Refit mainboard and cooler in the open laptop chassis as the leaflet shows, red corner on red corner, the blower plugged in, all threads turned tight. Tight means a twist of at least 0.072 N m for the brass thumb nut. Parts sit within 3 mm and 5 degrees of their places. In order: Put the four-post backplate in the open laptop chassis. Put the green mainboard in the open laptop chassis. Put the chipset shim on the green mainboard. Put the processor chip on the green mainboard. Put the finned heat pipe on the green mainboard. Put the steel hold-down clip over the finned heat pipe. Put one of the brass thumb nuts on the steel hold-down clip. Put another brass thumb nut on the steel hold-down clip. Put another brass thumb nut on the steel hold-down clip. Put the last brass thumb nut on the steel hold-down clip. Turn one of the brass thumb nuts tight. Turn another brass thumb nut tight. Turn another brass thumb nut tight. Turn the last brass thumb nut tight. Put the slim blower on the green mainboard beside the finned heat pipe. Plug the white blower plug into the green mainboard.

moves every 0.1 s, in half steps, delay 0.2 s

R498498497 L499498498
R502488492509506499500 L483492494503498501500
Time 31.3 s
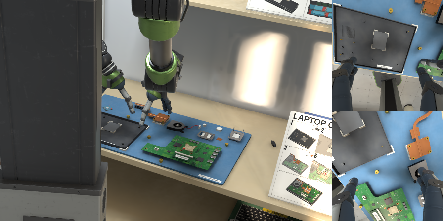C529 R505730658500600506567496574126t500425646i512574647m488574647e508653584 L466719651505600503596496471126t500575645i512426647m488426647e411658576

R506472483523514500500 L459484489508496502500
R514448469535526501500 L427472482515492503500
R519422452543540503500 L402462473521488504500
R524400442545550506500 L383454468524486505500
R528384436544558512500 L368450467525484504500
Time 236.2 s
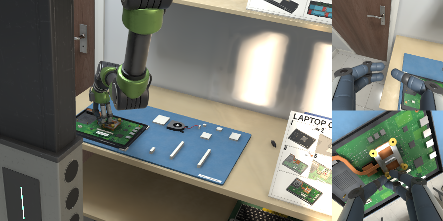C529 R454742661510599488566484426000t500491644i512512646m488499643e485665574 L397678693516569571597502476012t500515629i512486630m488486631e396669580

Ri500478489
Rt500522488
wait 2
R503496496500498500500t500511495i500488496m500495498
R504496495500494500500t500501500i500499500m500499500
R502496495500490500500t500499500i500501500m500501500
R501498493500488500500t500498500i500503500m500503500
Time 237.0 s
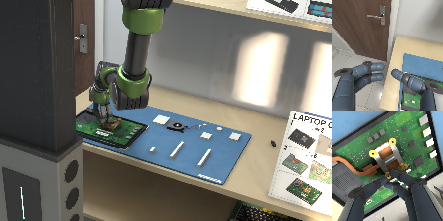C529 R454742661510599488565485426000t500491644i512512647m488498642e485665574 L398678693516568571597502476012t500515629i512486630m488486631e396669580

R501498493500490500500t500497499i500504499m500504499
Rt500495500i500506500m500512502
R500498496t500493500i500504500m500514503
R500498496t500495501i500501501m500513504
Ri500499500m500509503
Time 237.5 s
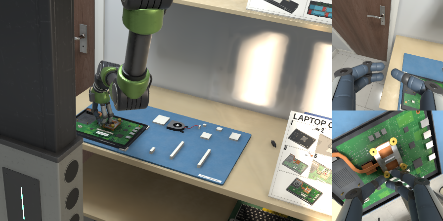C529 R454742660511599489570484430008t500485644i512517646m488505643e485665574 L398678693516568571597502476012t500515629i512486630m488486631e396669580

hold
Rm500503501
Rm500502500
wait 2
R503496501502478499500t500501500
R504496503502456499500
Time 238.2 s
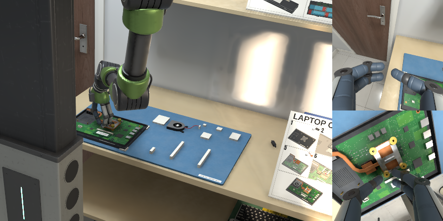C529 R454742660511599489570484430019t500481645i512517647m488517646e485665574 L398678693516568571597502476012t500515629i512486630m488486631e396669580

R504496500502438499500m500499500
R504498498500434500500
R504500495500432500500
R503500496500436500500
R503502496500454500500
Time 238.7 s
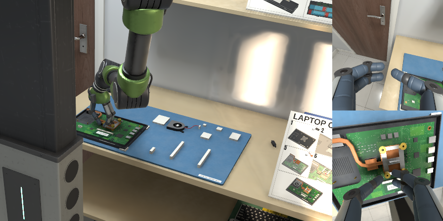C529 R454742660515599494589484458017t500482645i512517647m488516646e485665575 L398678693516568571597502476012t500515629i512486630m488486631e396669580

R501502497
hold
hold
hold
R501498497499500503500t500504500i500496500m500496500
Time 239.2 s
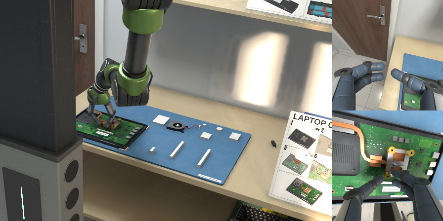C529 R455742660516599498597484481017t500482645i512517647m488516646e485664577 L398678693516568571597502476012t500515629i512486630m488486631e396669580

Ri500495500
Rt500505500i500495500m500495500
Rt500505500i500495500m500495500
Rt500504500i500499500m500495500
R501500497t500502500m500495500
Rt500499500i500500499m500495500
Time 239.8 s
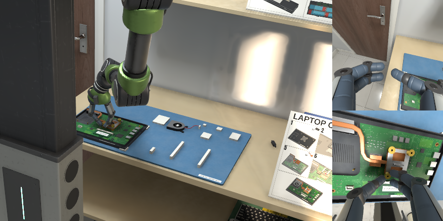C529 R455742660515599497597485481007t500488645i512513647m488511647e485664578 L398678693516568571597502476012t500515629i512486630m488486631e396669580

Rt500501499i500497499m500499500
Rt500513494i500489496m500493496
Rt500524488i500480492m500485492
Rt500529482i500475488m500480488
Rt500526483i500475487m500485491
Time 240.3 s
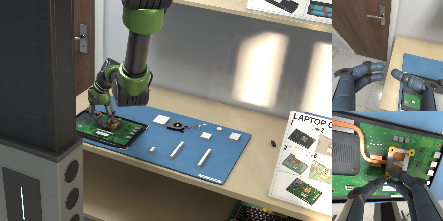C529 R454742660515599497597485481001t500490644i512512647m488504645e485664578 L398678693516568571597502476012t500515629i512486630m488486631e396669580

Rt500525485i500474487
hold
R504496498500506500500t500524486m500489494
R504496498500518500500
R502498499500526500500
R502498499500532500500
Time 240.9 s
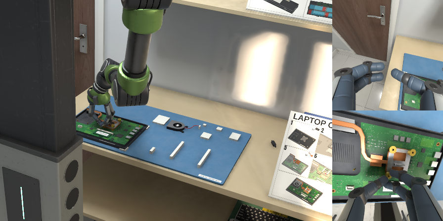C529 R454743660515599497597485481000t500493643i512513647m488497641e485664578 L397678693516568571597502476012t500515629i512486630m488486631e396669580

R502498499500528500500
Ri500473486
hold
hold
hold
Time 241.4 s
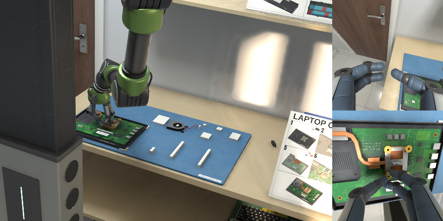C529 R454742661514599494592485464000t500493643i512513647m488497642e485664577 L397678693516568571597502476012t500515629i512486630m488486631e396669580

R501498497500500500500
hold
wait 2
R501498497500500500500
hold
hold
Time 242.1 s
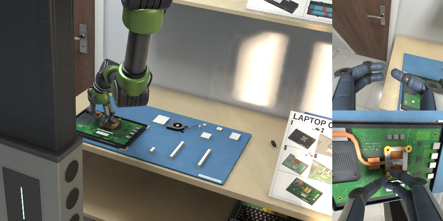C529 R454743661515599494592484464000t500493643i512513647m488497642e485664577 L398678693516568571597502476012t500515629i512486630m488486631e396669580

Rt500524486m500490494
Rt500516491i500480491m500493496
R503498496t500504498i500494498m500499499
R503496494500498500500t500498500i500501500m500502500
R503496494500494500500t500497500i500502500m500504500
R503496492501490502500t500496500i500503500m500505500
Rt500495500i500504500m500507501
R501498493500494500500t500493501i500505500m500513503
Ri500501500m500513504
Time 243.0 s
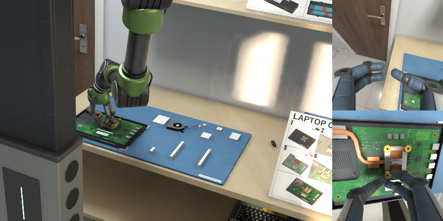C529 R454742660515599495593484467002t500489644i512515647m488501642e485664576 L398678693516568571597502476012t500515629i512486630m488486631e396669580

Rm500511503
Rt500498501m500507502
R501498497
Rt500500501
hold
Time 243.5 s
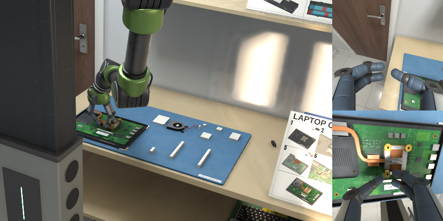C529 R454742660515599495594484470018t500482645i512518647m488515646e485664576 L398678693516568571597502476012t500515629i512486630m488486631e396669580

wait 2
R503480496501490502500t500502499i500498499
R506464495503476505500t500505499i500496499m500498500
R512458494502446508500t500501500i500498500
R520468492501416511500t500503499i500498499m500499500
R526480493497390511500t500499500i500501500
